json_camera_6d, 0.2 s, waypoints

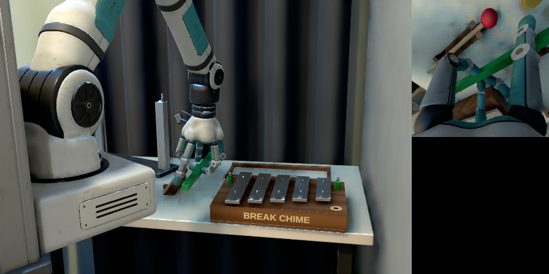R -15 89 1280, -6 96 28, 97 12 -21, 14, tips 0 -15 131, 97 -32 142, 7 13 132, -7 13 132, -100 -33 140. Base. Camera 448, -2 -97 -25
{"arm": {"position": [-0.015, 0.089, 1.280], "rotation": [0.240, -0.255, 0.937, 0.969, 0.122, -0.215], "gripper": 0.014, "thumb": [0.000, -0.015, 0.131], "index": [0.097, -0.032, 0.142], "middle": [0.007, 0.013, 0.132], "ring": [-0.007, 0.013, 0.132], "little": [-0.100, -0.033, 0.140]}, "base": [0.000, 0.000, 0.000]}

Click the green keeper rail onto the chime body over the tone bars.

{"arm": {"position": [0.049, 0.050, 1.231], "rotation": [-0.329, -0.240, 0.913, 0.944, -0.047, 0.328], "gripper": 0.001, "thumb": [0.000, -0.004, 0.123], "index": [0.099, -0.032, 0.140], "middle": [0.004, 0.001, 0.123], "ring": [-0.005, 0.001, 0.124], "little": [-0.100, -0.033, 0.139]}, "base": [-0.001, 0.000, 0.000]}
